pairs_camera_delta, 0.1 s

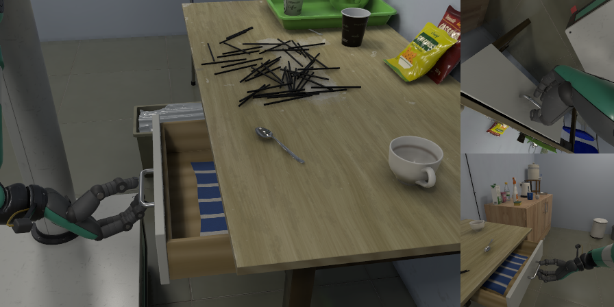R -187 81 933, 85 -44 28, 18 75 63, 34, tips 21 31 153, 30 86 154, 6 85 155. Camera 1255, 0 -83 -56

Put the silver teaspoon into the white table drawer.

position x=-19 y=+1 z=-3 grip=+1 thumb thumb_x=+0 thumb_y=+0 thumb_z=+0 index index_x=+0 index_y=+1 index_z=+0 middle middle_x=+0 middle_y=+0 middle_z=-1
